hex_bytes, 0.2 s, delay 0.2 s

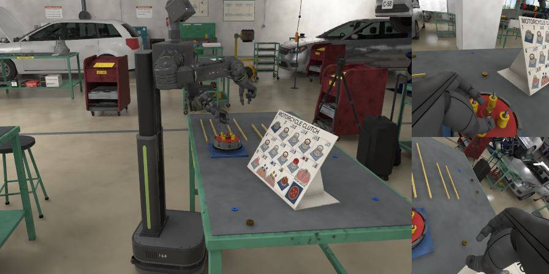R 184 366 1638, 0 100 0, 75 0 66, 15, tips 13 20 104, 13 58 105, 5 36 62, -8 34 55, -18 33 50. L 85 522 1803, 3 69 -72, -100 0 -4, 14, tips 13 -21 105, 13 -58 105, 6 -37 57, -8 -34 51, -18 -33 46. Base. Camera 1504, 0 31 95, 100 0 0

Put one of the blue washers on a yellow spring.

800800800800800800D148008008008008008008008008008008008008008008008047FB7FE800800800D2D80080080080080080080780780D8007ED81180B80880E800800800
